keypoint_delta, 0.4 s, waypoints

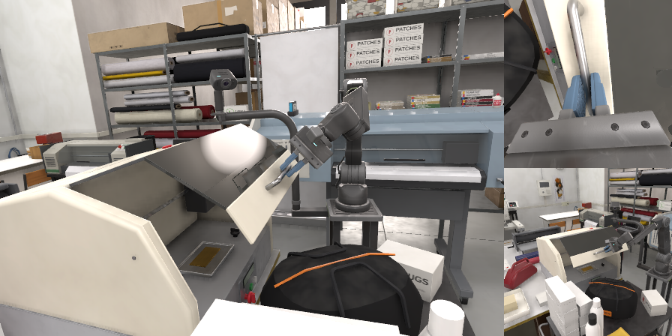R 75 194 719, -76 64 -9, -64 -73 22, 12. Camera 461, -2 25 97, 100 6 0

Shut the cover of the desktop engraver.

R463595505525519500526531500
